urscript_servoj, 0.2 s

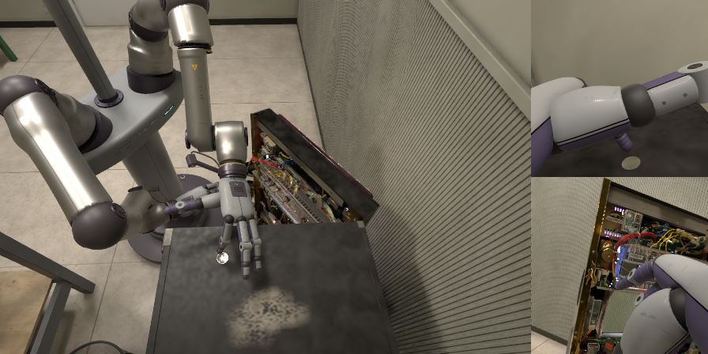R joints 25 88 128 -64 -72 -24, 352 -24 563, 11 70 -71, 68 47 56, 90, tips 27 -35 124, 28 115 137, 5 27 83, -11 24 77. L joints -33 67 91 -26 -36 24, 582 -262 844, 11 -64 -76, -72 47 -51, 73, tips 131 -13 63, 23 -52 133, 6 -154 125, -21 -148 119. Camera 761 -417 1420, -26 51 -82, 88 47 1
servoj([0.4372, 1.5433, 2.2422, -1.1166, -1.2544, -0.4230]) # right
rq_move(38) # right
set_thumb([0.027, -0.035, 0.124]) # right
set_index([0.028, 0.115, 0.137]) # right
set_middle([0.005, 0.027, 0.083]) # right
set_ring([-0.011, 0.024, 0.077]) # right
servoj([-0.5818, 1.1718, 1.5954, -0.4452, -0.6315, 0.4123]) # left
rq_move(78) # left
set_thumb([0.131, -0.013, 0.063]) # left
set_index([0.023, -0.052, 0.133]) # left
set_middle([0.006, -0.154, 0.125]) # left
set_ring([-0.021, -0.148, 0.119]) # left

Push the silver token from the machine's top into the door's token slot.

set_thumb([0.027, -0.035, 0.125]) # right
set_ring([-0.010, 0.024, 0.077]) # right
servoj([-0.5813, 1.2098, 1.5955, -0.4220, -0.7717, 0.3165]) # left
rq_move(90) # left
set_thumb([0.134, -0.018, 0.053]) # left
set_index([0.022, -0.051, 0.133]) # left
set_ring([-0.020, -0.148, 0.119]) # left
